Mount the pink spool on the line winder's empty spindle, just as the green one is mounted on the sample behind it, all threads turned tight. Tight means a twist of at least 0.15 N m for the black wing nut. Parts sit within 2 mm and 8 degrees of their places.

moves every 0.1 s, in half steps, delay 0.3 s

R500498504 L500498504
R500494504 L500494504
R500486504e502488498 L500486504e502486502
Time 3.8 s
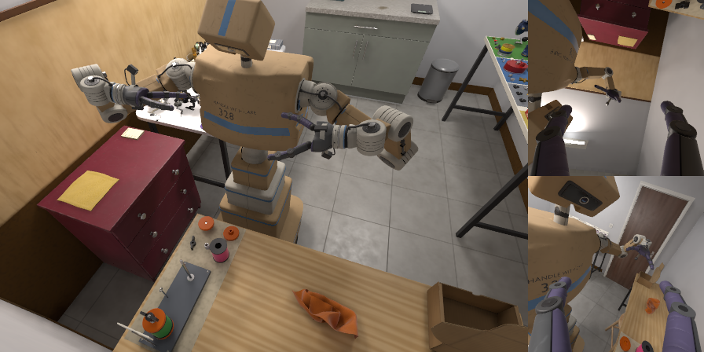C549 R435615429599514496501467406126t500426646i500574647e356646470 L512621396407521531473521406126t500575646i500426647e604646405

R500476504e502476500 L500476504e504472504
R500466504e502466502 L500466504e505460506
R500458504e502456502 L500458504e505452506
R500448502e502448500 L500448504e502446504
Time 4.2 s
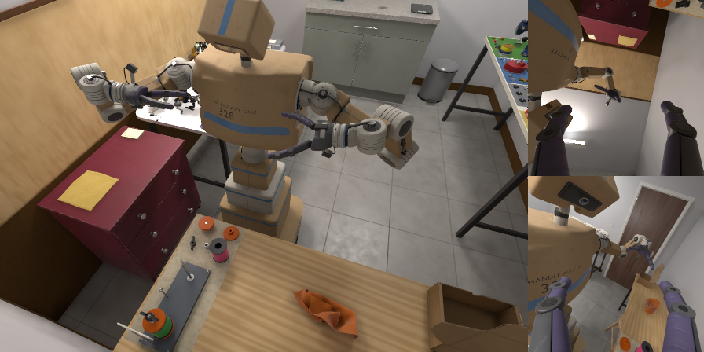C549 R435612429599514496501467406126t500426646i500574647e356644469 L512619396407521531473521406126t500575646i500426647e605643406

R500440502e502442496 L500440502e500442500
R500444504e502446496 L500444502e500444498
R500448504e502450498 L500446502e500448500
R500452502e502454498 L498452504e500452500
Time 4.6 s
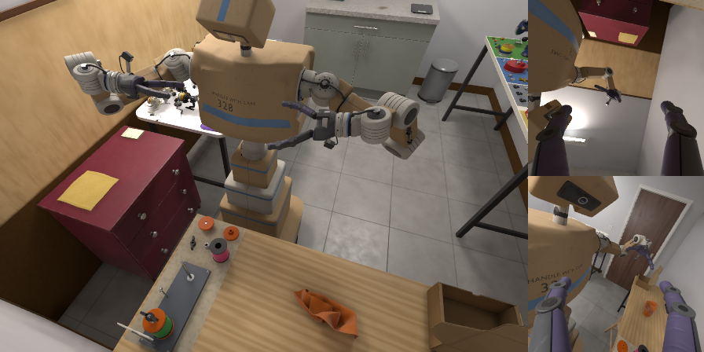C549 R435602429599514496501467406126t500426646i500574647e356634469 L512609396407521531473521406126t500575646i500426647e605632406

R500456502e502456500 L498456504e500456500
R500456504e502456500 L500456504e500456500
R498458504e500456502 L500456502e500454502
R498454504e500454500 L500454502e500452502
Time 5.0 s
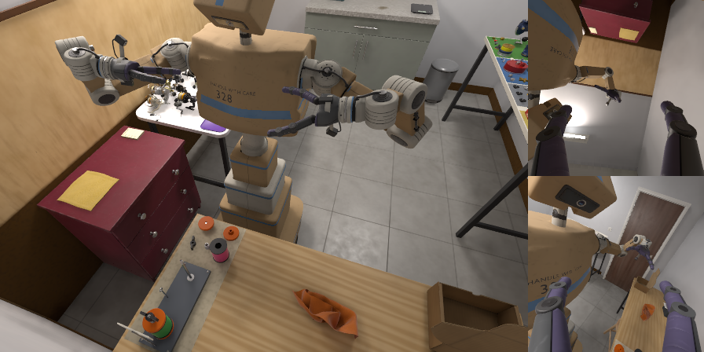C549 R435593429599514496501467406126t500426646i500574647e357626469 L512600396407521531473521406126t500575646i500426647e606624407

R500458502e500456500 L500458504e500456500
R500454502e502454498 L500454504e500454500
R500454504e502456500 L500454504e500454500
R500454504e502454500 L500454504e500454500
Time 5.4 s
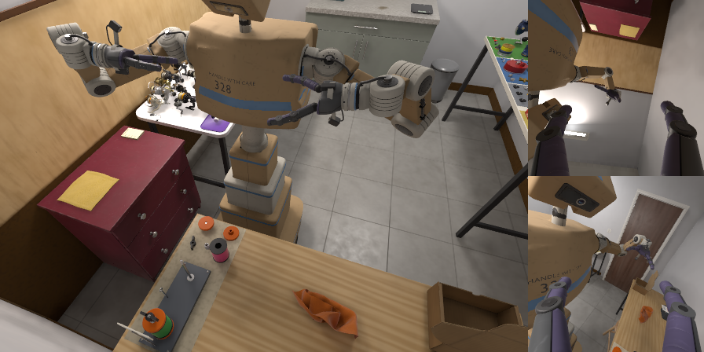C549 R435583429599514496501467406126t500426646i500574647e357615469 L512590396407521531473521406126t500575646i500426647e606613407

R500452504e502452500 L498452504e500452500
R500452502e502452500 L498452504e500450500
R500450502e500452498 L500452504e500450500
R500454504e502454498 L500454502e500454500
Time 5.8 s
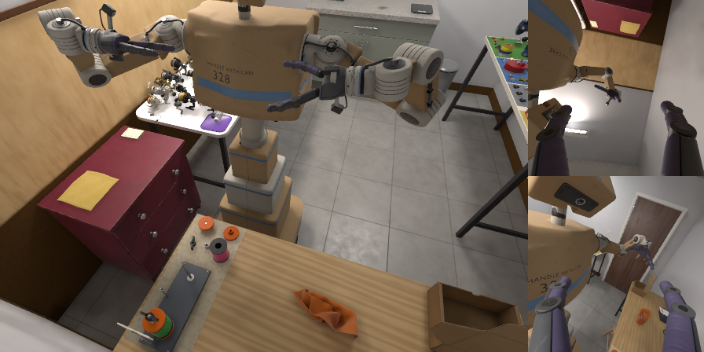C549 R435575429599514496501467406126t500426646i500574647e357608469 L512582396407521531473521406126t500575646i500426647e606606408

R500454504e502454498 L500454502e500454498
R500456504e500456500 L500456504e500454500
R500462504e500460502 L500462504e502456504
R498472504e500470502 L500472504e505464506
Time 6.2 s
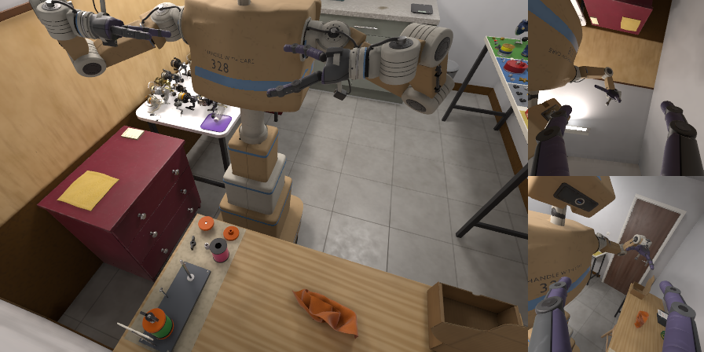C549 R435566429599514496501467406126t500426646i500574647e357599469 L512572395407521531473521406126t500575646i500426647e607596408

R498482504e500482500 L500482504e500478502
Le500492498
hold
hold
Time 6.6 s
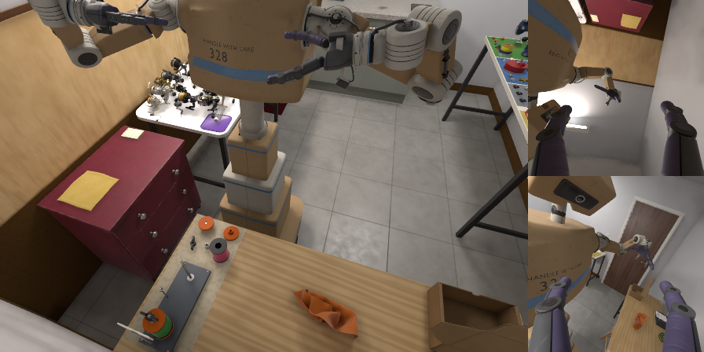C549 R435559429599514496501467406126t500426646i500574647e357590470 L512566395407521531473521406126t500575646i500426647e608586409

hold
hold
B502504500
B507513500
R504498500 B512523500
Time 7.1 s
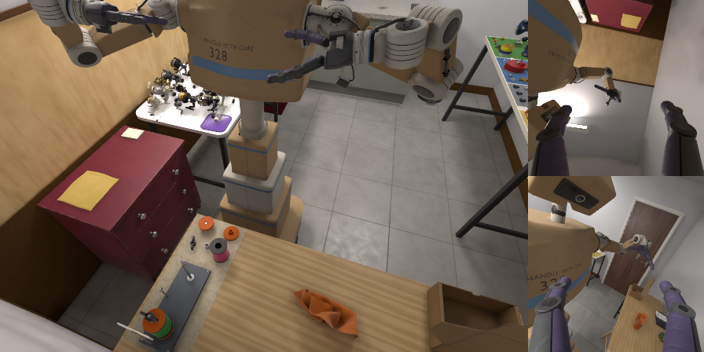C549 R435559429599514496501467406126t500426646i500574647e357590470 L512565395407521531473521406126t500575646i500426647e608586409

B517532500
B521541500
B525547500
B529555500
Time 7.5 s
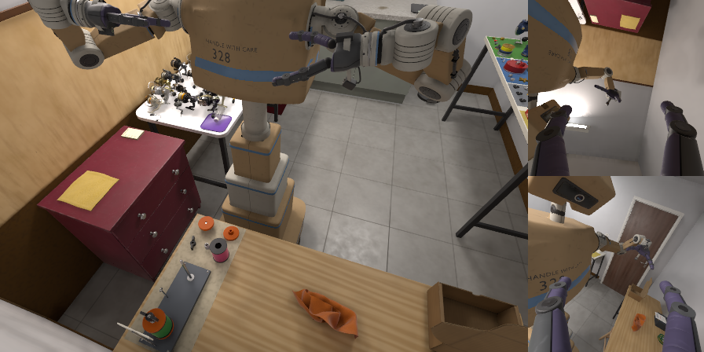C549 R439559424599514496501467406126t500426646i500574647e361590466 L516565391407521531473521406126t500575646i500426647e611586405

B530558500
B532561500
B533563501
B533562501
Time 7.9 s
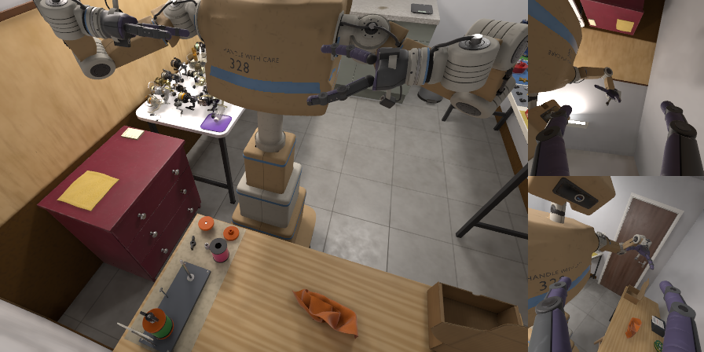C549 R455559406599514496501467406126t500426646i500574647e376590450 L533565373407521531473521406126t500575646i500426647e626586389

B531559500
B529555500
B525548500
B522542500
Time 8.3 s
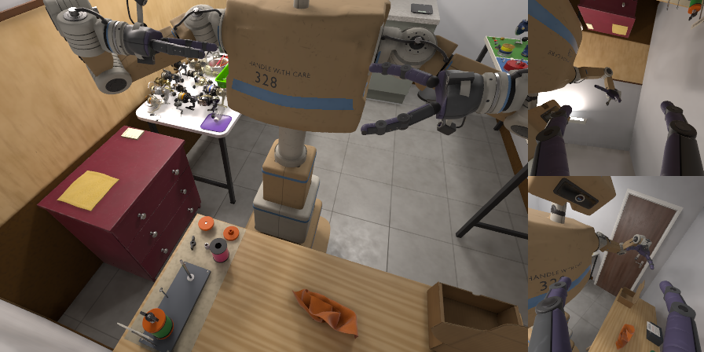C549 R478559382599514496501467405126t500426646i500574647e400590424 L555566349407521531473521406126t500575646i500426647e650586364

B517533500
B512524500
B507512500
hold
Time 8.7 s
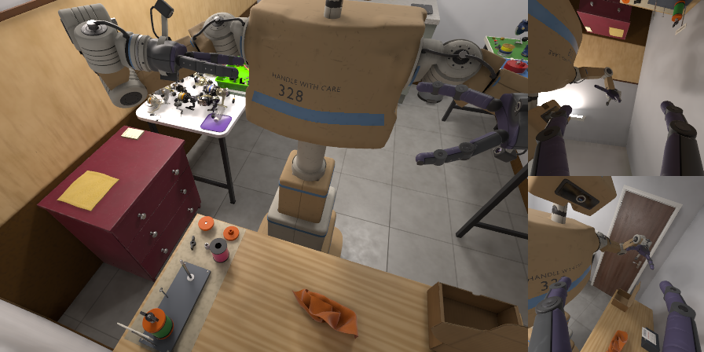C549 R491559368599514496501467406126t500426646i500574647e413590410 L569565335407521531473521406126t500575646i500426647e664586349

hold
hold
hold
hold
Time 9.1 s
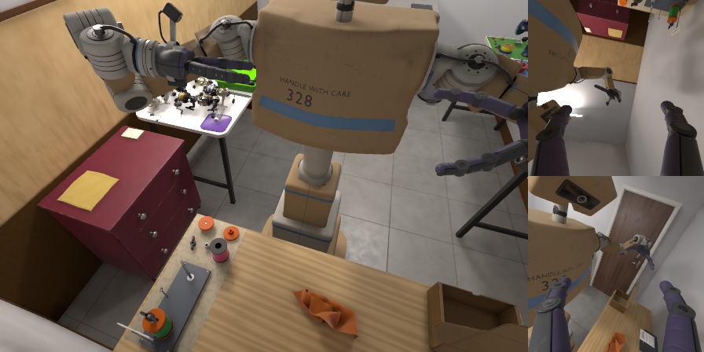C549 R493559366599514496501467406126t500426646i500574647e415590407 L570565333407521531473521406126t500575646i500426647e666586346

R498518502502504502500t500512500i500488500 L502498502
R491540505506510503500
R483566508509518507500t500510499i500490499
R481584508511522509500t500507499i500490499
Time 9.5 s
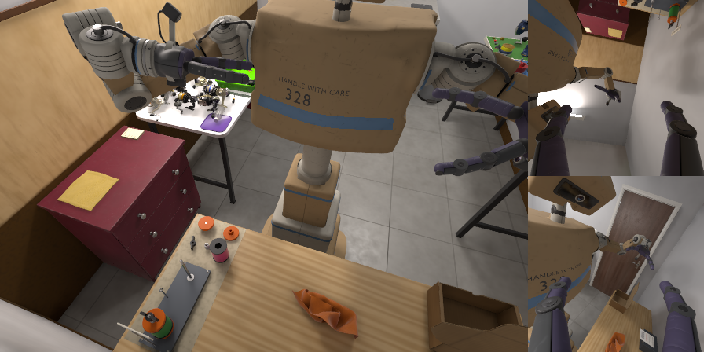C549 R493559366599514496501467406126t500426646i500573647e416590407 L571565332407521531473521406126t500575646i500426647e666586347

R481598506513526511500t500506500i500489500
R480602504515526510500t500506500i500488500
R480602504515526510500t500506500i500488500
R480604504515526510500t500507500i500495500
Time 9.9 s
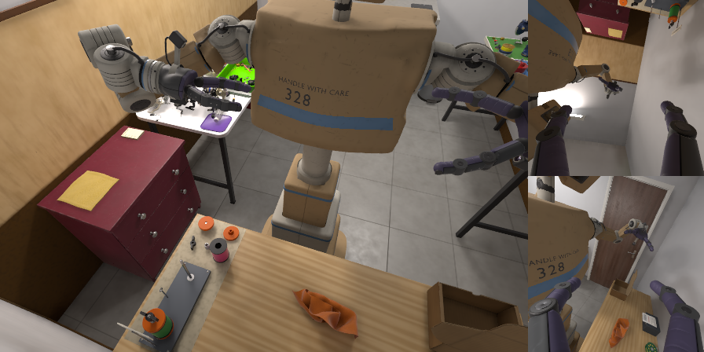C549 R490575366597519484489474404099t500441646i500557646e413597416 L570565333407521531473521406126t500575646i500426647e666586347

R481602506515526510500t500508500i500495500
R481602506515526510500t500508500i500496500
R481604506515526512500t500499500i500495500
R480602504513526513500t500509500i500479497
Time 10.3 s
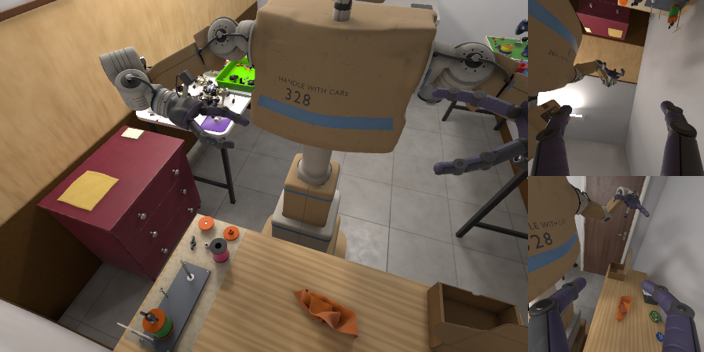C549 R485599366590529467471484406078t500451646i500545647e413606437 L570565333407521531473521406126t500575646i500426647e666586347

R480602504513526513500t500502500i500499500
R480602504515526510500t500503500
R480602504515528510500i500510501e524530538 L500498504
R482602504515528512500e528534535
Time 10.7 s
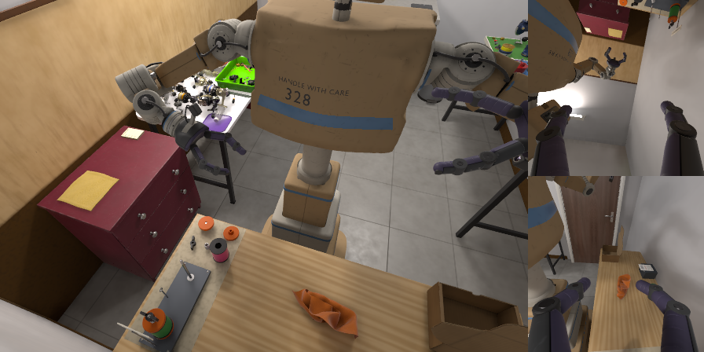C549 R481619366581538456457490410059t500457646i500533646e415609447 L570565333407521531473521406126t500575646i500426647e666586347

R482602504515528512500
R480602504515526512500
R480602504515526510500
R482602504515528510500
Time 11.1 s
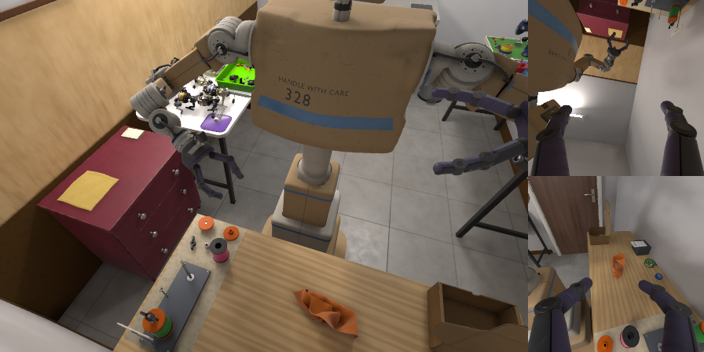C549 R476644366567550446439497421068t500457646i500542647e421617457 L570565333407521531473521406126t500575646i500426647e666586346

R482604504515528512500
R482602502515526512500
R482600502515526512500
R484590502513526511500
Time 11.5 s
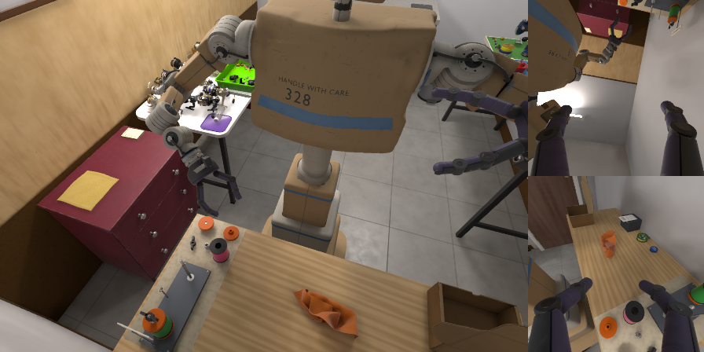C549 R472663366555559441427500432068t500457646i500542647e427622461 L570565333407521531473521406126t500575646i500426647e666586346

R488568503509520509500
R492546503507514505500
R494524503
hold
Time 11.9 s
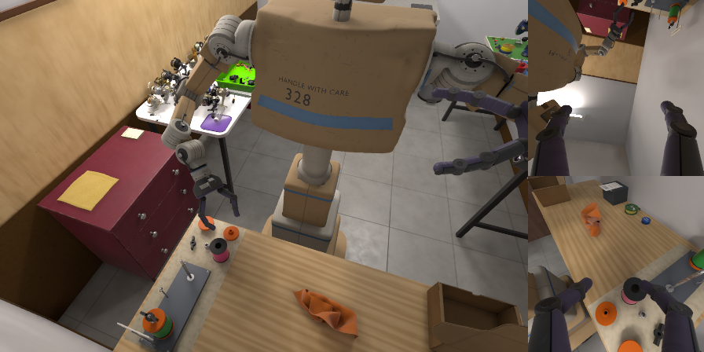C549 R468685366539569439416500446068t500457646i500542647e437630464 L570565333407521531473521406126t500575646i500426647e666586346

R500498502500500502500
hold
R500496500
R500498502
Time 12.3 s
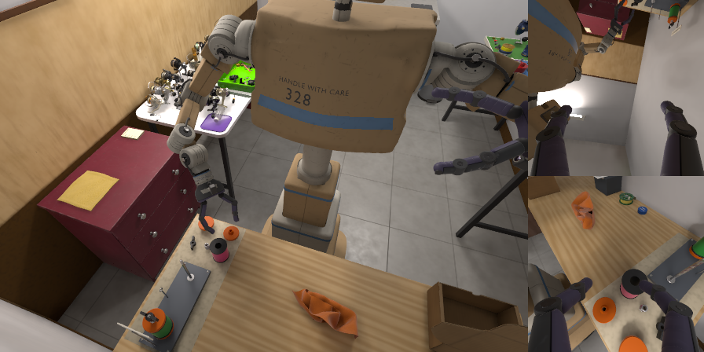C549 R467689367536571439414500449068t500457646i500542647e439631464 L570565333407521531473521406126t500575646i500426647e666586346

R501508508
R502522516
R505540526
R506554532498500498500
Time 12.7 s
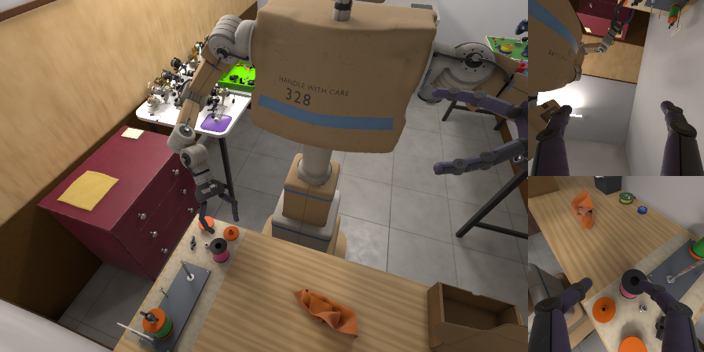C549 R468689367536571439414500449068t500457646i500542647e439632464 L570565333407521531473521406126t500575646i500426647e666586346

R506560534
R506556534
R503542526
R502528520498500500500
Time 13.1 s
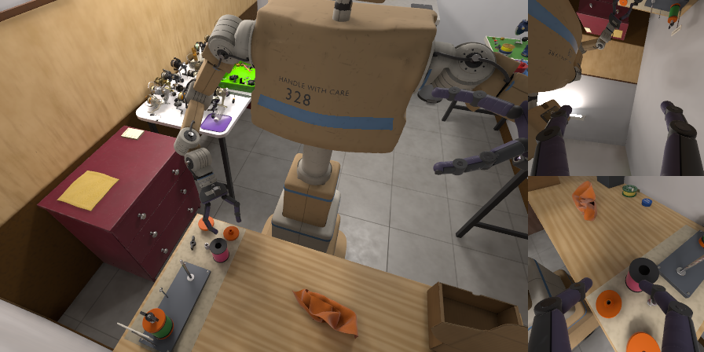C549 R469700372537570439414501449068t500457646i500542647e444633468 L571565333407521531473521406126t500575646i500426647e666586346

R501514510
hold
R500498502
hold
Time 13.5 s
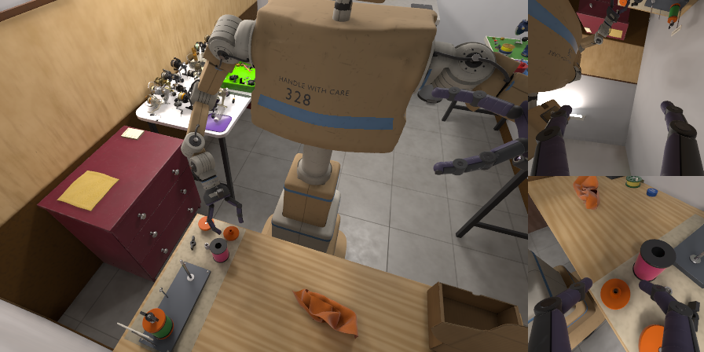C549 R469707376537569438414500449068t500457646i500542647e447634469 L570565333407521531473521406126t500575646i500426647e666586346

hold
hold
hold
R500496502
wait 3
R498514502
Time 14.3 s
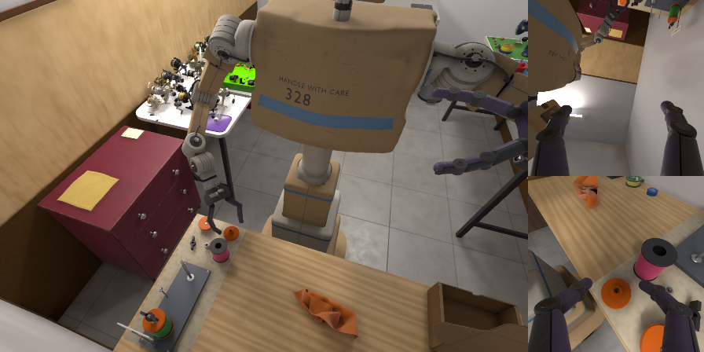C549 R470706376537570438414500449068t500457646i500542647e447634470 L570565333407521531473521406126t500575646i500426647e666586346

R496530502
R496540502
R496544502
R498536502
R500524502
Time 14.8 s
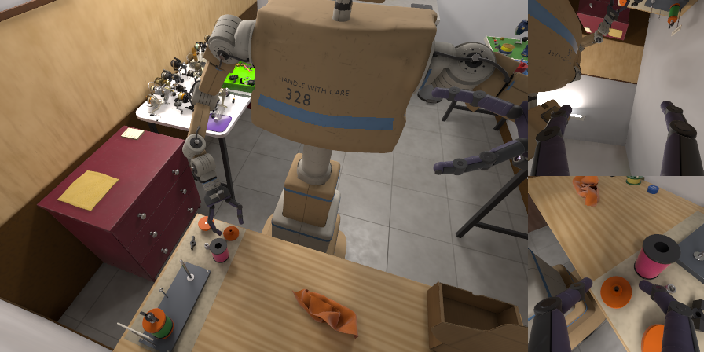C549 R469710376537570438414500449068t500457646i500542647e447635468 L570565333407521531473521406126t500575646i500426647e666586346

R500512502
R500502502
hold
Rt500506500i500494500
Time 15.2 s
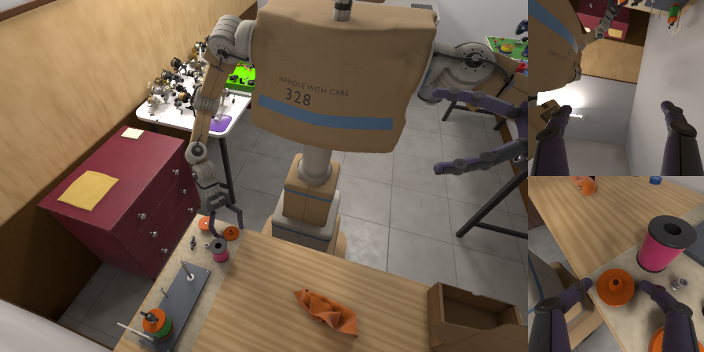C549 R469717376537569438414500449068t500457646i500542647e449637465 L570565333407521531473521406126t500575646i500426647e666586346

Rt500512500i500488500
Rt500512500
Rt500512500i500488500
Rt500505499i500493499
Rt500515496i500477494
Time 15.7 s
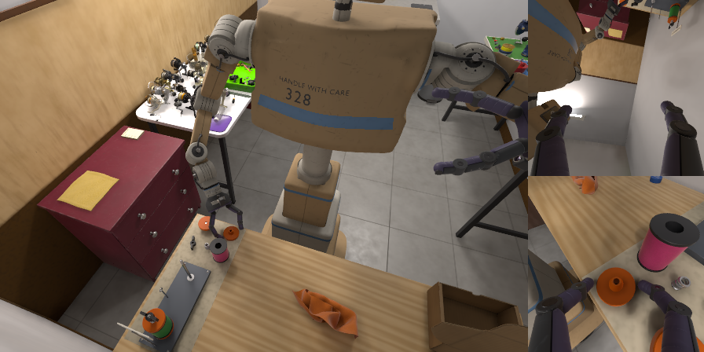C549 R469718376537569438414500449057t500463646i500536647e449637465 L571565333407521531473521406126t500575646i500426647e666586346

Rt500525492i500463487
Rt500528490i500459484
Rt500529490i500458483
hold
Rt500528491i500458484
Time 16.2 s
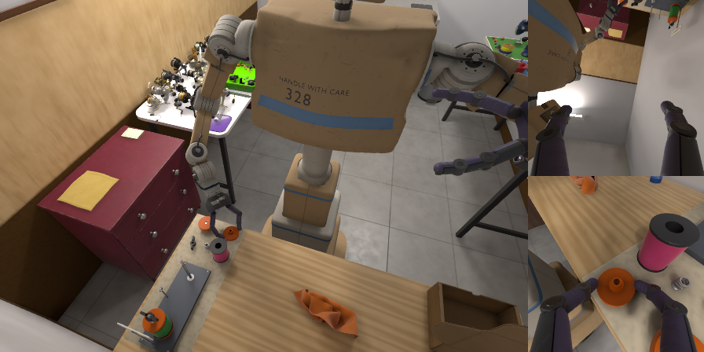C549 R469718376537569438414500449051t500467646i500534646e449637465 L571565333407521531473521406126t500575646i500426647e666586346

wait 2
R500478502500502500500
R498454500500504500500
R493426493500508500500
R488406483500510500500
R481400470500512498500
